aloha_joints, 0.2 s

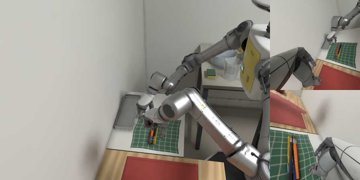R joints 44 22 -56 97 33 -65 27, 635 38 850, 0 -1 -100, 72 70 -1, 23, tips 14 23 134, 16 78 136, 7 47 80, -10 43 71. L joints 22 71 0 122 86 -80 1, 551 391 1093, -1 0 -100, -76 65 1, 24, tips 14 -22 134, 16 -78 136, 6 -47 80, -10 -43 71. Torso joints 763. Base. Camera 505 1108 1828, 14 -80 -59, -99 -13 -5
[0.378, 1.237, -0.001, 2.130, 1.503, -1.403, 0.012, 0.23, 0.014, -0.022, 0.134, 0.016, -0.078, 0.136, 0.006, -0.047, 0.080, -0.010, -0.043, 0.071, 0.771, 0.386, -0.984, 1.692, 0.577, -1.143, 0.466, 0.22, 0.014, 0.023, 0.134, 0.016, 0.078, 0.136, 0.007, 0.047, 0.080, -0.010, 0.043, 0.071, 0.763, 0.000, 0.000, 0.000]

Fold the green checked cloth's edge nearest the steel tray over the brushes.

[0.441, 1.141, -0.132, 2.077, 1.463, -1.372, -0.133, 0.10, 0.014, -0.028, 0.133, 0.017, -0.069, 0.134, 0.006, -0.047, 0.079, -0.010, -0.043, 0.070, 0.803, 0.426, -0.989, 1.662, 0.720, -1.066, 0.303, 0.16, 0.014, 0.025, 0.134, 0.017, 0.072, 0.135, 0.007, 0.047, 0.080, -0.010, 0.043, 0.071, 0.763, 0.000, 0.000, 0.000]
